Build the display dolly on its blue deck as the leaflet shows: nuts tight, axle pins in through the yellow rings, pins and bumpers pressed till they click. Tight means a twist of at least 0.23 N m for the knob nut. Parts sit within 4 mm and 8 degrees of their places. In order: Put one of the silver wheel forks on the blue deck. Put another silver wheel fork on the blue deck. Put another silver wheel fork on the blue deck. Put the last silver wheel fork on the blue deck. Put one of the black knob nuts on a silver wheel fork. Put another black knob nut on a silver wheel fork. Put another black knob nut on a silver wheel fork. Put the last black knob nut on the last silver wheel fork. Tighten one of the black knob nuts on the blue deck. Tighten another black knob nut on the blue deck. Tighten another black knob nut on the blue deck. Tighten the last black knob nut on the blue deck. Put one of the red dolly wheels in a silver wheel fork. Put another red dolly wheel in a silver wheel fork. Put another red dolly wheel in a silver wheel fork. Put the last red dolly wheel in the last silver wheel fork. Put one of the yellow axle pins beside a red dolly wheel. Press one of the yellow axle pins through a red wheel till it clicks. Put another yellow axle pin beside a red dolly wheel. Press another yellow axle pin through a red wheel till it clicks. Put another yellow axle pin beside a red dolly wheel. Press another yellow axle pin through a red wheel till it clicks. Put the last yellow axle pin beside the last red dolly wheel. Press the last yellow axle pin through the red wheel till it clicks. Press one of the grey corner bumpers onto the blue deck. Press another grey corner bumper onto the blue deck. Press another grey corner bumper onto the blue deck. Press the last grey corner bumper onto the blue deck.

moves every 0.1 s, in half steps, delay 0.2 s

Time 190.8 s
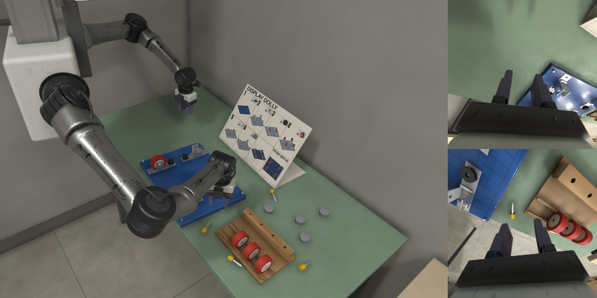C539 R506728452500600500596500473042e460664388 L463727595500600500576500435036e402645636

R558532435498560498500
R536538463498536500500 L500500500
R516536486500516500500
R504522499
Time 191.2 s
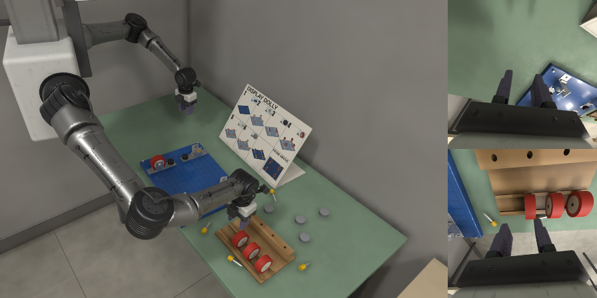C539 R522732435500600500567500425042e459664387 L463727595500600500576500435036e402645636

R500508500
hold
hold
hold
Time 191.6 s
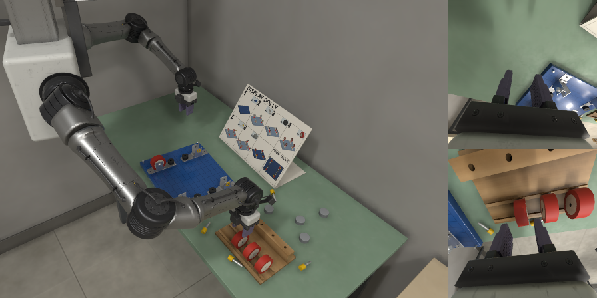C539 R524737433500600500561500421042e459666389 L463727595500600500576500435036e402645636

hold
R500512500e504498503
R500524500
R500532502
R498536502
